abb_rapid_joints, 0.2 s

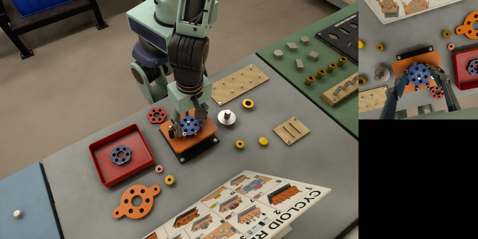R joints 11 29 -34 125 30 33 -52, 330 -252 92, 1 0 -100, -26 -96 0, 69. Torso joints 422. Base. Camera 566 -515 682, -39 36 -85, 73 69 -4
MoveAbsJ [11.2,29.4,-33.7,124.6,30.1,33.4,-51.6], vmax, fine, tool0;
g_MoveTo 69.2;
Set_torso [421.9];
Set_base [0.0,0.0,0.0];

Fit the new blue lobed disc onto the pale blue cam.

MoveAbsJ [11.4,29.7,-33.4,124.7,30.5,33.1,-51.7], vmax, fine, tool0;
g_MoveTo 59.4;
